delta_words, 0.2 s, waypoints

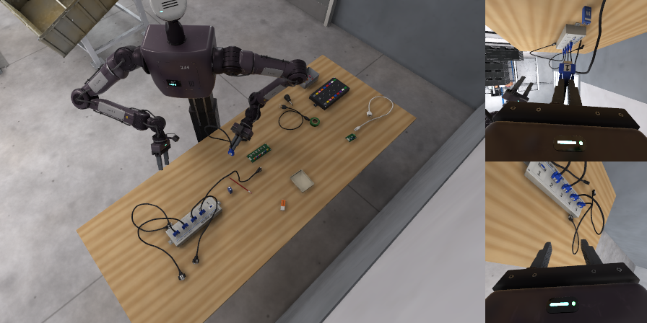R -414 1241 655, 1 77 -63, -18 -62 -76, 58. L -75 1278 780, -52 30 -80, 82 -9 -57, 8. Base. Camera 1505, -2 88 48, 100 2 0

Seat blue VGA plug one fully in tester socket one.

R right 18 down 4 away 14 tipaway 1 ccw 10 tipleft 3 L left 54 down 10 near 21 tipnear 9 cw 9 tipright 1 close 8 B500500500
